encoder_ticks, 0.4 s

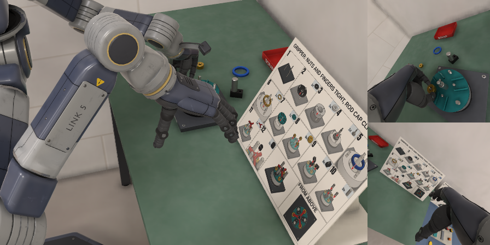R joints 90 71 -50 118 77 -98 15, 376 -381 326, 0 0 -100, 100 0 0, 96, tips 15 -12 123, 21 106 124, 4 106 125, -13 107 122, -28 104 102. L joints 19 46 -73 86 7 -107 97, 513 118 81, 0 0 -100, -66 -75 0, 10, tips 15 -30 124, 15 -64 125, 6 -45 63, -10 -42 56, -22 -42 51. Torso joints 657. Base. Camera 199 -974 865, 20 74 -64, 96 -28 -2
3074,2854,1482,3391,2927,927,2217,96,15,-12,123,21,106,124,4,106,125,-13,107,122,-28,104,102,2263,2571,1218,3032,2127,834,3149,10,15,-30,124,15,-64,125,6,-45,63,-10,-42,56,-22,-42,51,657,0,0,2048

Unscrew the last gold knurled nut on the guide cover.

3074,2853,1482,3391,2927,927,2217,96,15,-12,123,21,106,124,4,106,125,-13,107,122,-28,104,102,2262,2572,1218,3030,2128,835,3147,18,15,-24,124,15,-70,126,6,-44,63,-10,-43,56,-22,-42,50,657,0,0,2048
